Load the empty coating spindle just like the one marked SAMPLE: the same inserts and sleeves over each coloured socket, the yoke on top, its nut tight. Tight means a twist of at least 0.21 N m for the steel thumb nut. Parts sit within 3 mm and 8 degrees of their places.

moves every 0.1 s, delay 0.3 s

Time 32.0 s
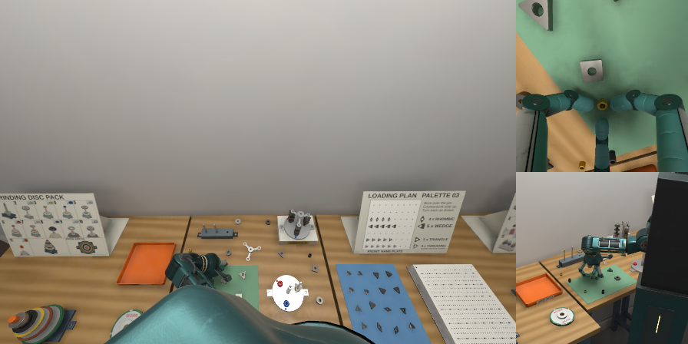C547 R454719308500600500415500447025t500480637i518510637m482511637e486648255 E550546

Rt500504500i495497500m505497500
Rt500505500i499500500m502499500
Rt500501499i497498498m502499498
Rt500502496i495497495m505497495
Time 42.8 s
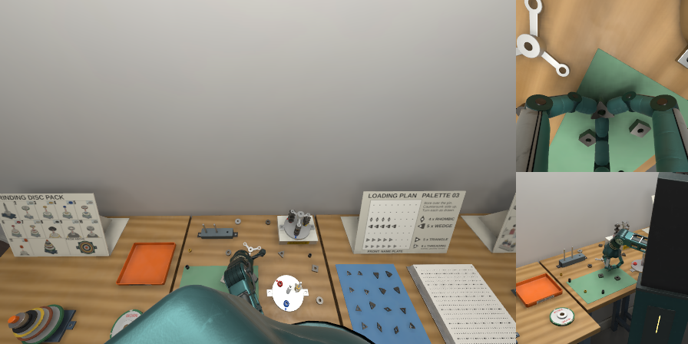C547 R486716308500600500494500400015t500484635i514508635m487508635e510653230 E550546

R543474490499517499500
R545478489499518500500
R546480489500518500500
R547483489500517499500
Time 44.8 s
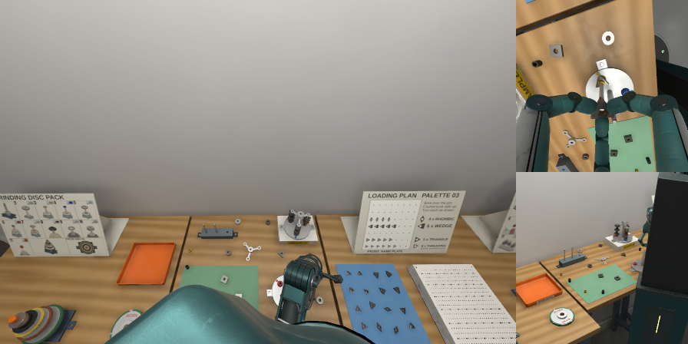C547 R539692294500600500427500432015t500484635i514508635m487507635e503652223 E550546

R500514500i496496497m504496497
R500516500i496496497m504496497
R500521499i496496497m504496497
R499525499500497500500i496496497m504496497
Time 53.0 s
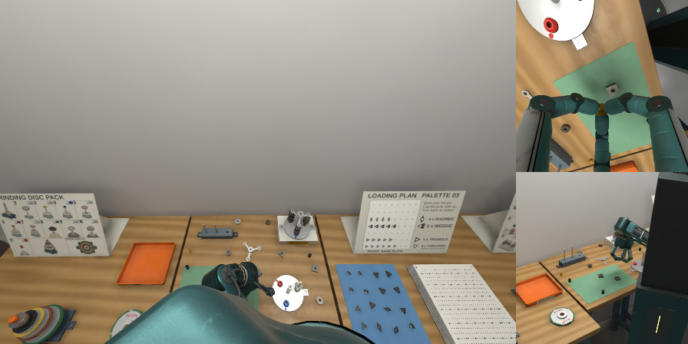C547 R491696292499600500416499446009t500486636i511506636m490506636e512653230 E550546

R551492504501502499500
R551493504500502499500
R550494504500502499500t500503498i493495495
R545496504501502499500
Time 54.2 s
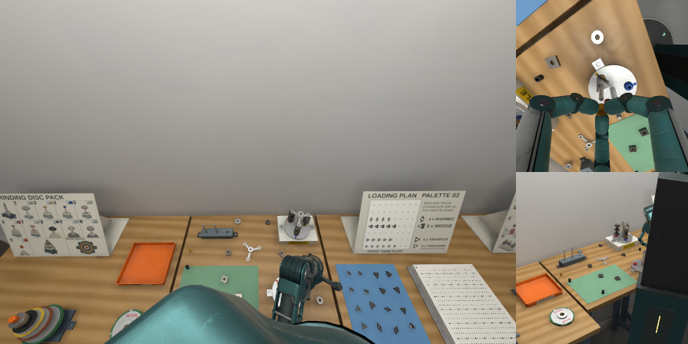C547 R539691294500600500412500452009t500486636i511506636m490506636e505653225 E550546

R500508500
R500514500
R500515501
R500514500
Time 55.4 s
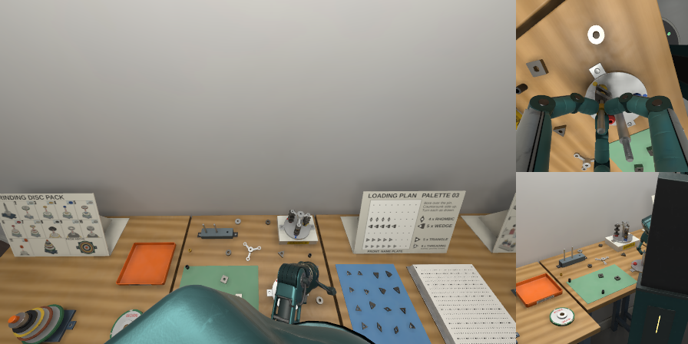C547 R539707294500600500412500452009t500486636i511506636m490506636e504652223 E550546

Ri494495495
Ri494495495
Rt500503499i495496496m504497497
R500500500t500501500i498499499m502499499
R500501500t500499500i501500500m499500500
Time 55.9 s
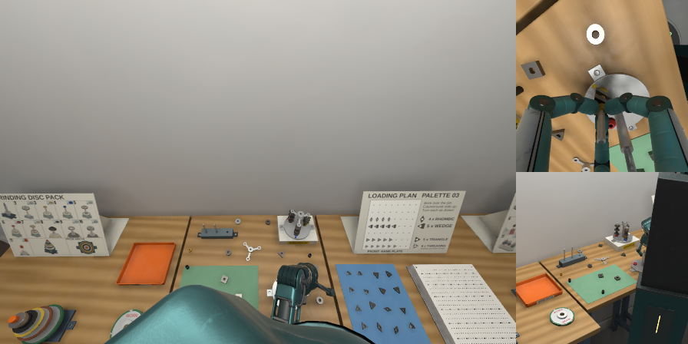C547 R539709294500600500412500452009t500486636i511506636m490506636e504652222 E550546

hold
Rt500498499i501501499m498501499
Rt500497500i502501500m498501500
R500497500t500494500i506503500m494504500
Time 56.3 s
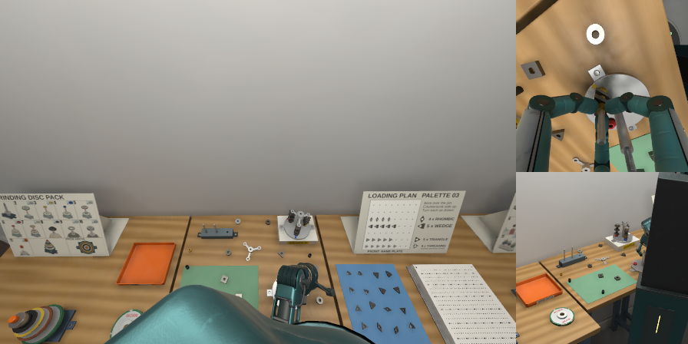C547 R539709294500600500412500452011t500485636i512507637m489506636e504652222 E550546

R500488500t500489501i510506500m490506500
R500478501i509505500m490506500
R499465503500502500500t500495500
R497458509500504500500
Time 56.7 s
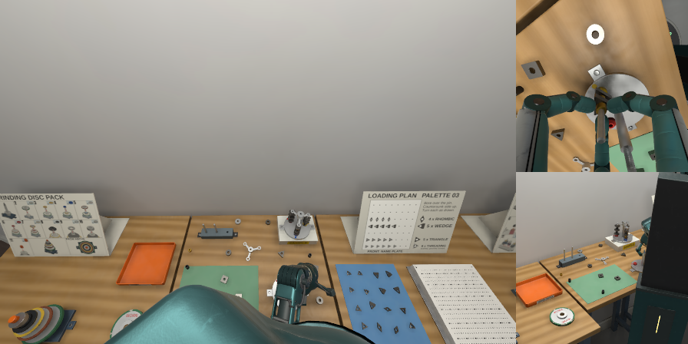C547 R539708294500600500412500452021t500480636i516509636m485509636e504652222 E550546

R491471527500509500500
R486491544499513500500
R483509551499515500500
R483520550500515500500
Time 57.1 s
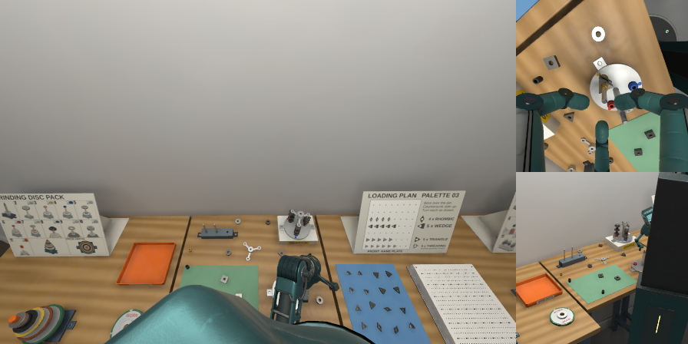C547 R538693297500600501410501456037t500473636i523513636m476514636e506653226 E550546

R485529545500515500500
R487534538500515500500
R491538528501514500500
R494539519501512501500
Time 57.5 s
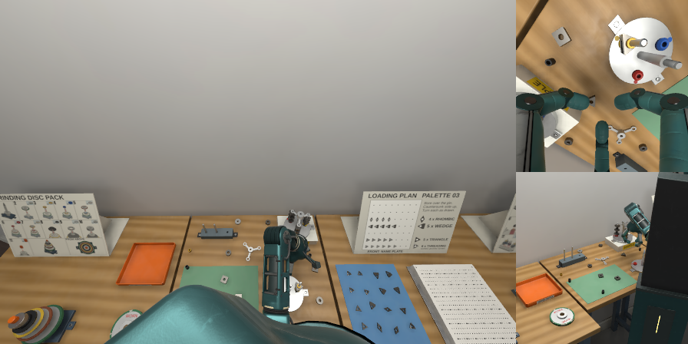C547 R531699318501600500403500476038t500473636i523513636m476514636e509653246 E550546

R497532509501509501500
R499521503501505500500
R499510500
hold
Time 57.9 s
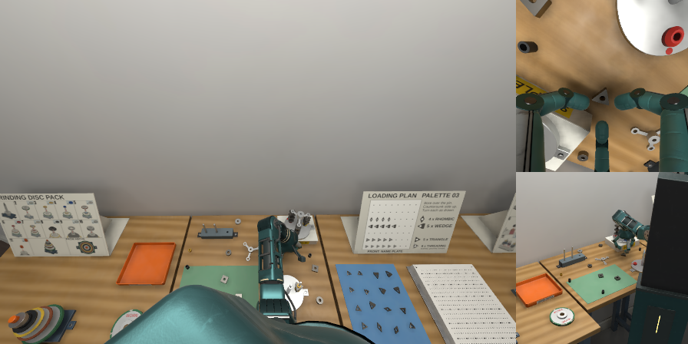C547 R528715329500600500400500496038t500473636i523513636m476514636e509649262 E550546

R500500499500500500500
hold
R501502500t500504500i498499500m502499500
R500508500t500506500i496498500m504498500
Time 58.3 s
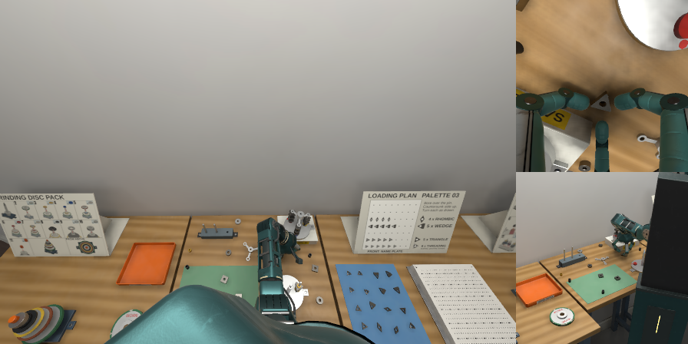C547 R528718330500600501400500498038t500473636i523513636m476514636e509648265 E550546

R500513499i496498500
R500510499t500503500i496498500m504498500
R500504499t500502500i496498500m504498500
R500501500t500503500i496498500m504498500
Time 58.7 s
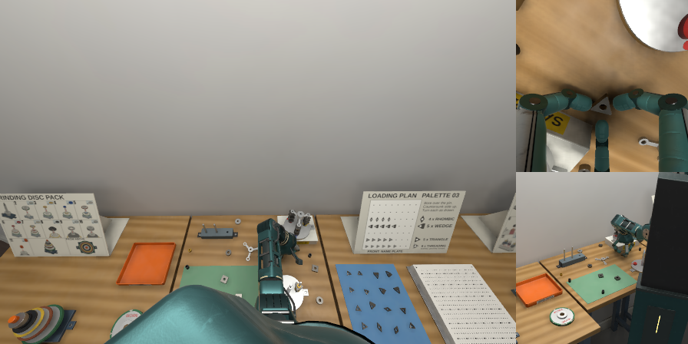C547 R528721329500600500400500499031t500477636i521512636m478512636e509648265 E550546

Rt500503500i496498500m504498500
Rt500503500i496498500m504498500
Rt500503500i496498500m504498500
Rt500501500i500500501m500500501
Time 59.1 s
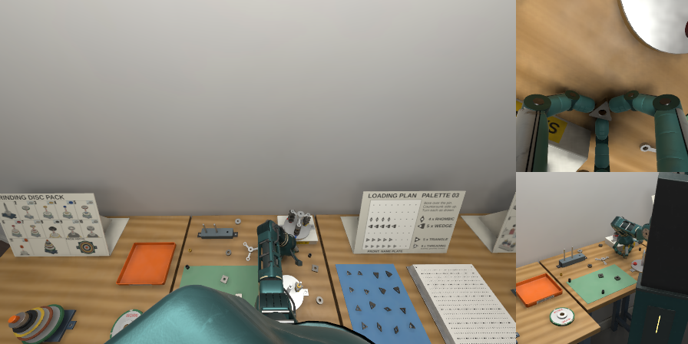C547 R528723330500600500400500499022t500481636i516509636m483510636e509648265 E550546

Rt500500499i498499499m502499499
Rt500502498i496497497m504497497
Rt500504497i494496495m506496495
hold
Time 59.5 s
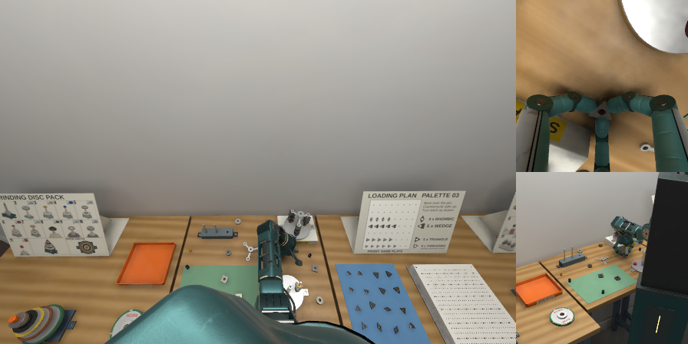C547 R528722330500600500400500499018t500483636i514508637m485509637e509648265 E550546

Rt500505498
Ri494497497m506497497
hold
hold
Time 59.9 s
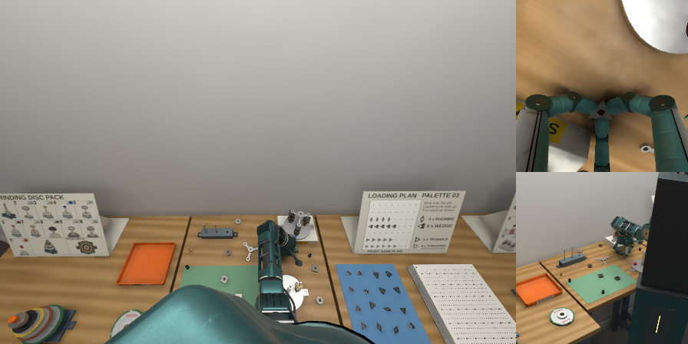C547 R528723329500600500400500499016t500483635i513508635m486508635e509648265 E550546

R500497500
R500492500
R501484498500496500500
R502477494500491500500
R505471486500487500500
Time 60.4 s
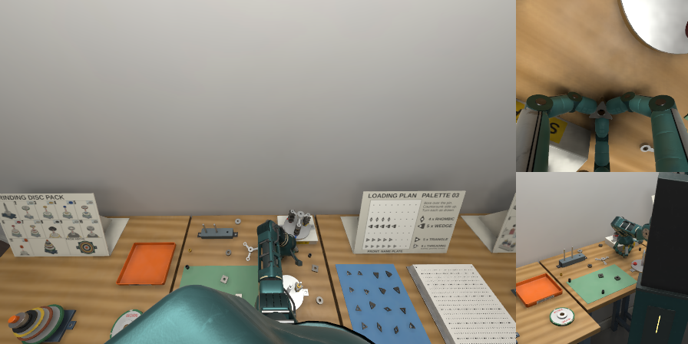C547 R528722329500600500400500499015t500484636i513508636m486508635e509648265 E550546

R507468479500484500500
R509469473500483500500
R510471471499482500500
R511473469499482500500
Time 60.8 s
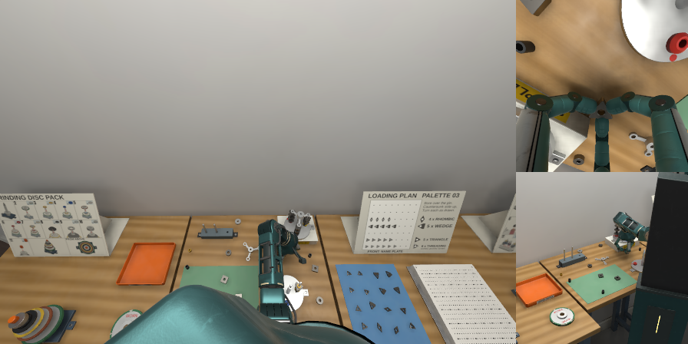C547 R529713326500600500401500487015t500484636i513508636m486508636e509650258 E550546

R511475468500482500500
R512478466500482500500
R512480465500483500500
R511484466500484500500
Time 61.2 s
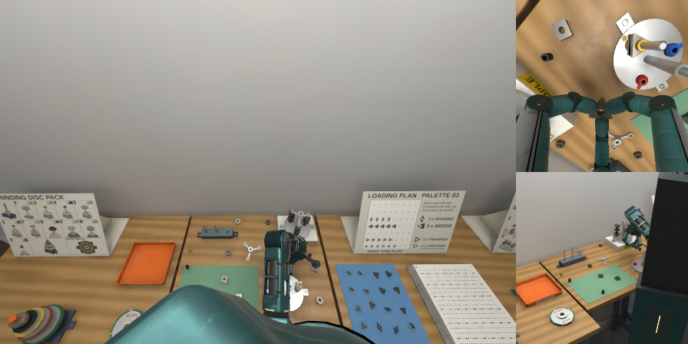C547 R533700314500600500408500462015t500484636i513508636m486508636e509653243 E550546

R510489470500486500500
R507497481499490500500
R504504490499495500500
R501505497
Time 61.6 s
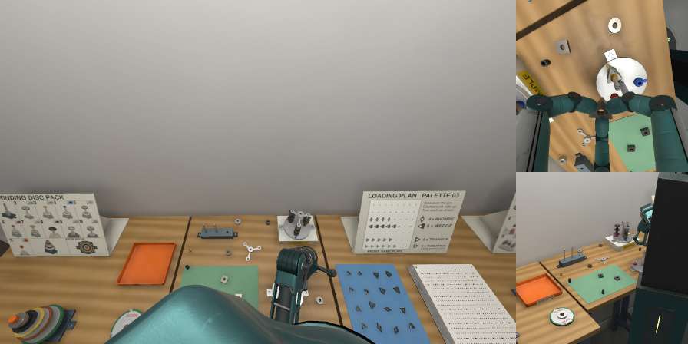C547 R537692300500600501420500440015t500484636i513508636m486508636e506653228 E550546

hold
hold
hold
R501507500500499500500
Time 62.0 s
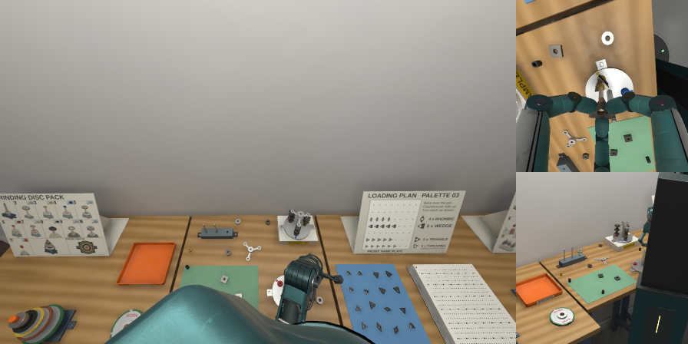C547 R539692294500600500426500432015t500484636i513508636m486508636e503652223 E550546

R501514500
R500515500
R500513500
R500513500
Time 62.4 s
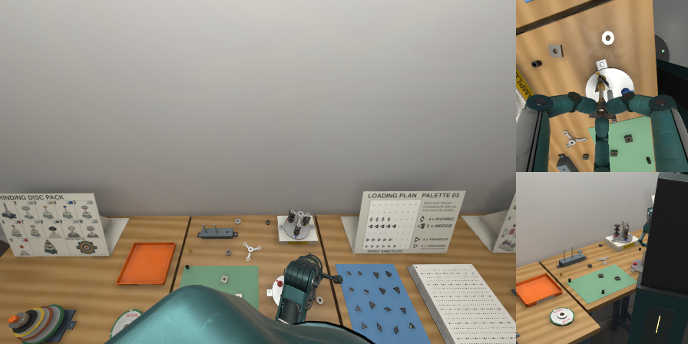C547 R539693294500600500427500432015t500484636i513508636m486508636e503652222 E550546

R500515500i495495496
R500515500500497500500i495495496m505496497
R500515500500494500500i495495496m505496497
R500512500501493500500i495495496
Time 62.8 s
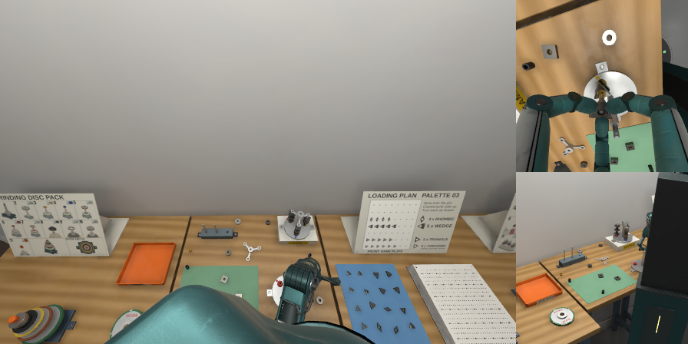C547 R539699294500600500427500432015t500484636i513508636m486508636e503652221 E550546

R500508500501493500500i495495496m505496496
Ri495495496m505496496
Ri495495496m505496496
Ri495495496m505496496
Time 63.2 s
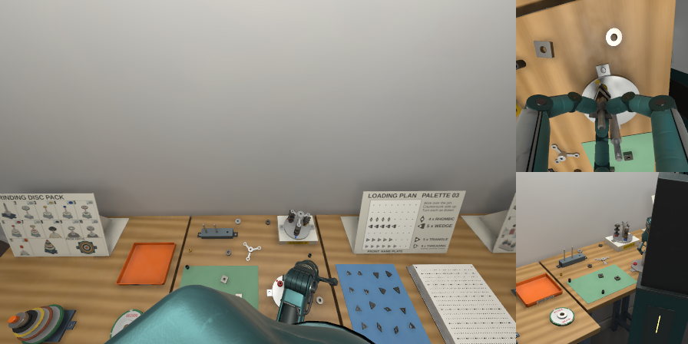C547 R539705294500600500432500427015t500484636i513508636m486508636e502652220 E550546

Ri495495496m505496496
R500500500t500503498i496496497m504497498
R500501500t500501499i499499499m501499499
Rt500499500i501500500m499500500
Rt500499500i501501500m499501500
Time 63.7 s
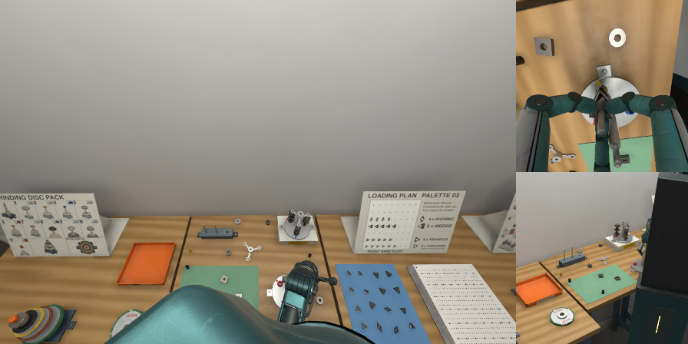C547 R539706294500600500435500424015t500484636i513508636m486508636e502652220 E550546

R500500500500501500500t500498500i502501500m498501500
R500500500500508500500t500498500i502501500m498501500
R501501501499515500500t500497500i502501500m498501500
R501501501499518500500t500498500i502501500m498501500
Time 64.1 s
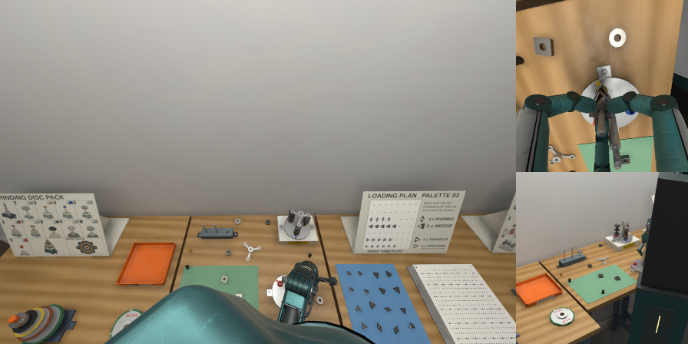C547 R539707294500600500434500425018t500482636i515508636m485509636e502652220 E550546

R500500500500519500500i502501500m498501500
R500500500500520499500
R500500500500519499500
R500500500500511500500
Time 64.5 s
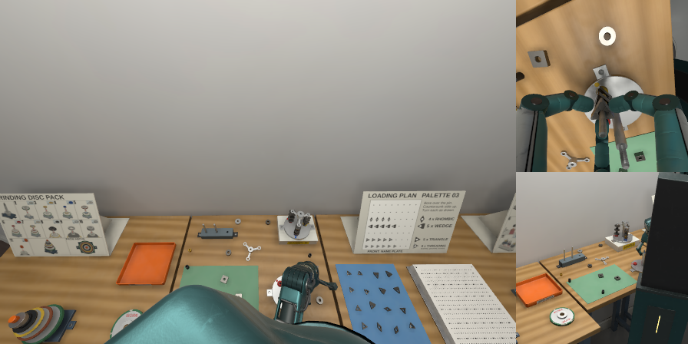C547 R539707294500600500420500440024t500479636i517510636m483510636e503652221 E550546

R500500500
hold
R500500500500500500500
Ri501500500
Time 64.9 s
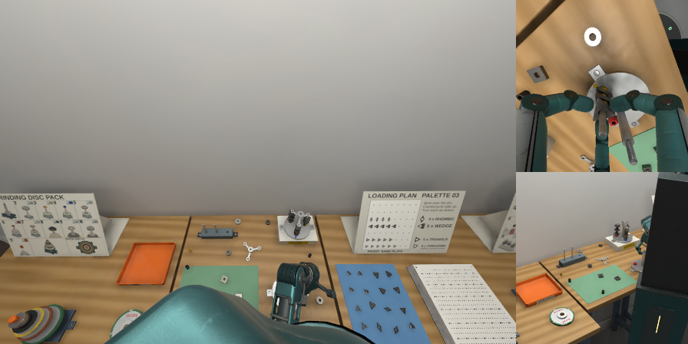C547 R539707294500600500409500459025t500479636i518510636m482510636e505653223 E550546

hold
Rt500503500i498499500m502499500
Rt500505500i496498500m504498500
hold
Rt500504500i496498500m504498500
Rt500499500i499500500m501500500
Rt500500499i497498498m503498498
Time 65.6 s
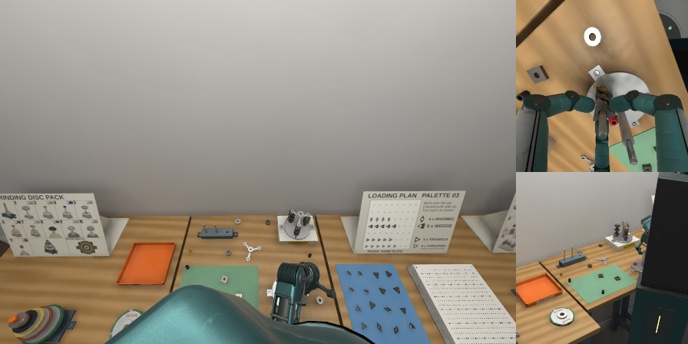C547 R539707294500600500409500459021t500482636i517510636m483510636e505653223 E550546

Rt500502497i495497496m505497496
Rt500505497i494496495m506496495
R500499500500499500500t500504498i495497497
R500499500500492500500t500504498i495497497m505497497
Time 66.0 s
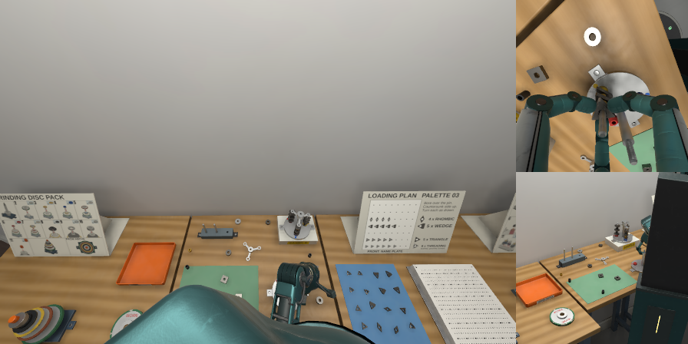C547 R539707294500600500409500459018t500483636i515509636m485509637e505653223 E550546

R500499500500485500500
R500500500500481500500
R500500500500480500500
R500500500500481500500
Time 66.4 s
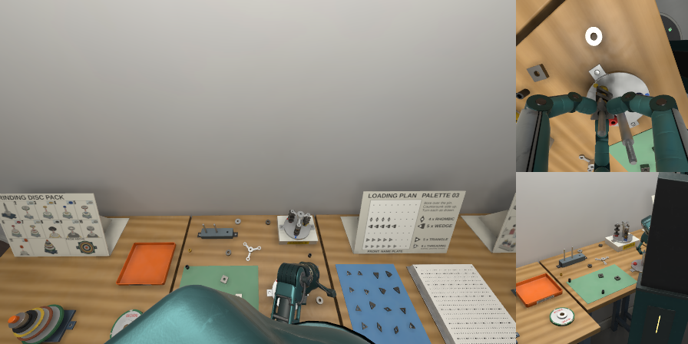C547 R539707294500600500411500454015t500484635i513508635m486508635e504652223 E550546

R500499500500482500500
R500499500500488500500
hold
hold
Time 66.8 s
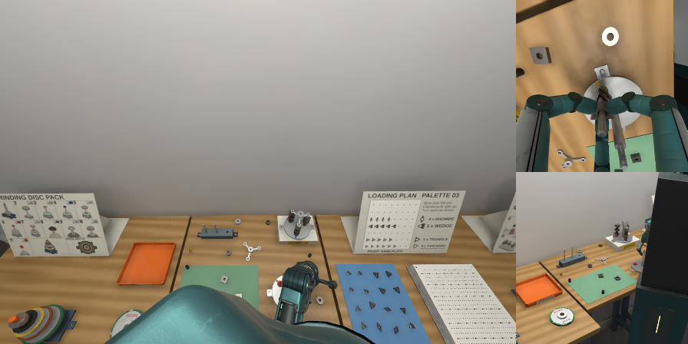C547 R539707294500600500427500431015t500484635i513508635m486508635e503652221 E550546

R500501500t500503499i496497498m504497498
Rt500501499i499499499m501499499
R500501500t500499500i501500500m499500500
Rt500499500i501501500m499501500
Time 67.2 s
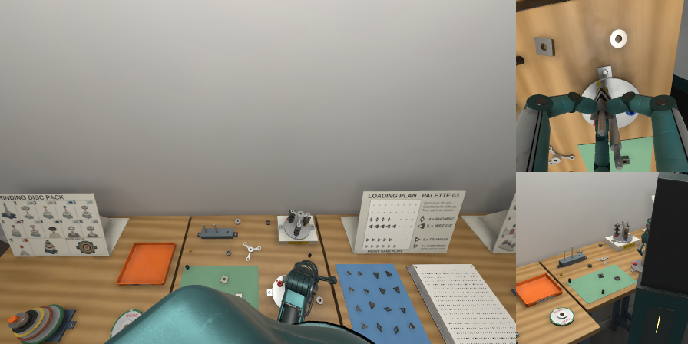C547 R539707294500600500435500424015t500484635i513508635m486508635e502652220 E550546

Rt500498500i501501500m498501500
R500498500500501500500t500497500i502501500m498501500
R500495500500504500500t500497500i503502500m497502500
R500491500500507500500
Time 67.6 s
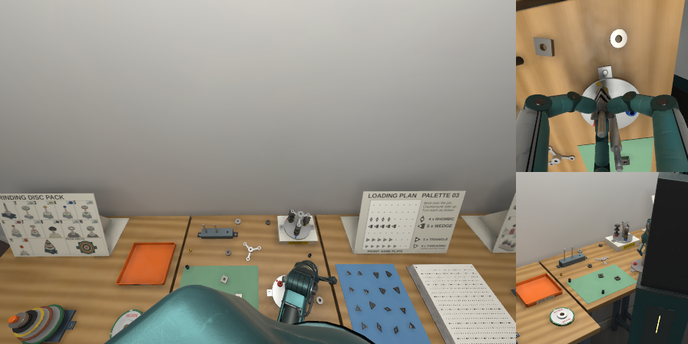C547 R539707294500600500435500424018t500483636i515508636m485509636e502652220 E550546

R500485500t500498500i502501500m498501500
R498479500i502501500
R492473504t500499501
R483470510500498500500i501501501m499501501
